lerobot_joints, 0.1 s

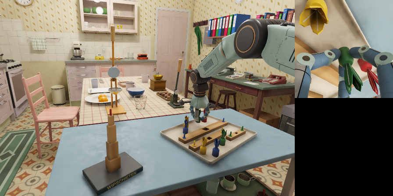R joints 7 59 54 -11 47 45, 687 -122 810, 19 -18 -97, 69 -68 26, 19, tips 0 -15 146, 17 9 145, -16 9 145. Torso joints 252. Base. Camera -51 395 1177, 92 -28 -29, -29 -96 2
{"j1.pos": 6.6, "j2.pos": 59.0, "j3.pos": 53.8, "j4.pos": -11.1, "j5.pos": 46.8, "j6.pos": 45.2, "grip.pos": 13, "thumb_x.pos": 0.0, "thumb_y.pos": -14.6, "thumb_z.pos": 145.6, "index_x.pos": 16.5, "index_y.pos": 9.1, "index_z.pos": 145.1, "middle_x.pos": -16.4, "middle_y.pos": 8.9, "middle_z.pos": 145.3, "t1.pos": 252.2, "forward.pos": 0.0, "left.pos": 0.0, "turn_left.pos": 0.0}

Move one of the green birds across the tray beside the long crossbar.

{"j1.pos": 6.5, "j2.pos": 60.3, "j3.pos": 52.5, "j4.pos": -11.3, "j5.pos": 47.3, "j6.pos": 46.2, "grip.pos": 3, "thumb_x.pos": 0.0, "thumb_y.pos": -2.4, "thumb_z.pos": 139.5, "index_x.pos": 0.2, "index_y.pos": 0.3, "index_z.pos": 136.3, "middle_x.pos": 0.0, "middle_y.pos": -0.2, "middle_z.pos": 136.4, "t1.pos": 252.2, "forward.pos": -0.1, "left.pos": 0.0, "turn_left.pos": 0.0}
